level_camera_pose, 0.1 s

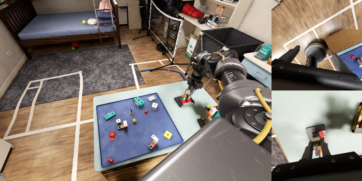R 403 670 643, 0 100 0, 31 0 -95, 25. L -460 479 30, 1 100 0, 46 -1 89, 110. Base. Camera 778, 0 72 70, 100 0 0
R601668411500600500531500405025 L385620258501600500546499589110 B500500500

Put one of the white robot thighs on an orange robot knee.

R601668411500600500531500405035
